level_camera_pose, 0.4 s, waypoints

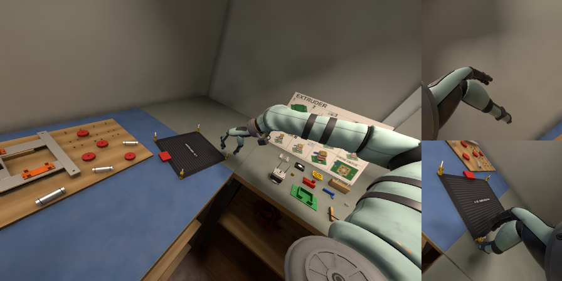R 152 319 428, 1 100 -1, -86 1 52, 36, tips 12 15 105, 20 64 106, 5 64 105. L -573 21 -82, -55 71 44, 54 70 -45, 79, tips 12 7 104, 18 -85 106, 3 -85 105. Base. Head -42 20. Camera 377, 14 57 81, 97 -23 0
R538580357501600499414501552036t500500500i500500500m500500500 L357505229445571544554570455079t500500500i500500500m500500500 B500500500 E500500

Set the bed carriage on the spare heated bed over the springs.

R516574353501600499404501528037i500499500 L357505229445571544555570455079m500501500
